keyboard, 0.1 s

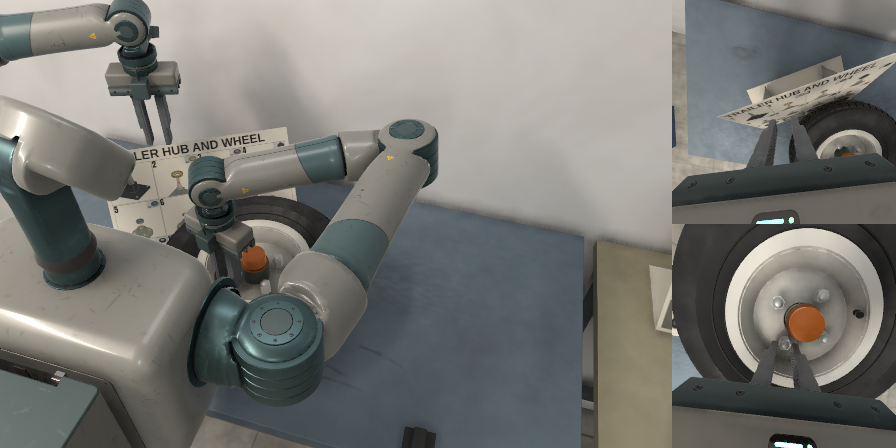R -209 930 744, 0 100 0, 83 0 -56, 25. L -365 764 986, 0 100 0, 100 0 6, 27. Base. Camera 1086, 0 72 69, 100 -1 0

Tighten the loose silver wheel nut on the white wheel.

R> d1 q6
